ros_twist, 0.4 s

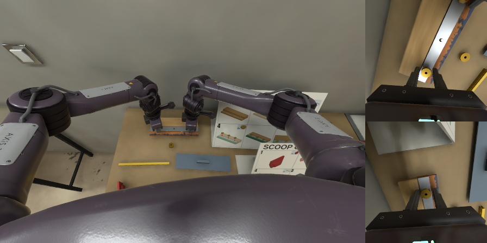R 480 -103 882, 0 0 -100, -97 24 0, 35. L 506 65 882, 0 0 -100, -98 -18 0, 34. Base. Head -8 60. Camera 124 -10 1585, 49 -7 -87, -14 -99 0

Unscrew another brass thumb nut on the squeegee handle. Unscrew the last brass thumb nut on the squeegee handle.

right_twist: {linear: {x: 0.000, y: 0.000, z: 0.000}, angular: {x: 0.00, y: 0.00, z: -1.60}}
right_gripper: {position: 0.013}
left_twist: {linear: {x: 0.000, y: -0.001, z: 0.000}, angular: {x: 0.00, y: 0.00, z: -1.61}}
left_gripper: {position: 0.013}
cmd_vel: {linear: {x: 0.000, y: 0.000}, angular: {z: 0.000}}
head: {pan: 0.00, tilt: 0.00}
